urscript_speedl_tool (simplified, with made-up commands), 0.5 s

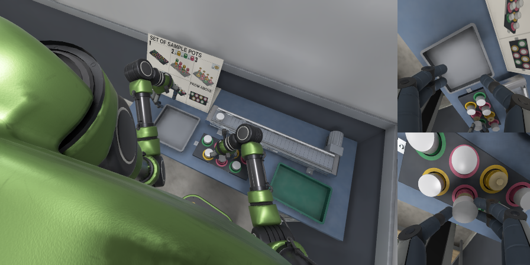R 111 845 273, 0 100 0, 99 0 13, 31, tips 0 -24 144, 12 24 146, -12 25 146. L -146 725 503, 0 100 -1, 85 0 53, 53, tips 0 35 145, 12 -34 147, -12 -35 146. Base. Camera 928, 0 91 42, 100 0 0

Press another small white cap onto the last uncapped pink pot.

right: speedl(in_tool([0.003, 0.001, 0.058, -0.04, -0.01, 0.00]), a=5)
right: rq_move(222)
right: set_thumb([0.000, 0.000, 0.000])
right: set_index([0.000, 0.000, 0.000])
right: set_middle([0.000, 0.000, 0.000])
left: speedl(in_tool([0.000, 0.000, 0.000, 0.00, 0.00, 0.00]), a=5)
left: rq_move(147)
left: set_thumb([0.000, 0.000, 0.000])
left: set_index([0.000, 0.000, 0.000])
left: set_middle([0.000, 0.000, 0.000])
set_base([0.000, 0.000, 0.000])
